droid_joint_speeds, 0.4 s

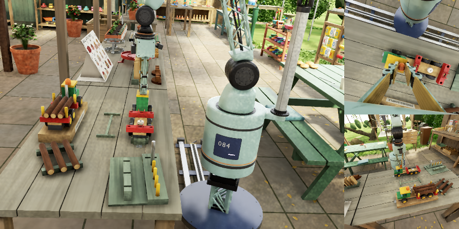R joints 72 14 138 0 28 168, 175 -435 169, 0 0 -100, 86 50 0, 25. Torso joints 34. Base. Camera 1509 122 667, -88 -26 -40, -32 95 7

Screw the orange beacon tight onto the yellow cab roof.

[0.00, 0.00, 0.00, 0.01, 0.00, 0.00, 0.80, 0.000, 0.000, 0.000, 0.000]
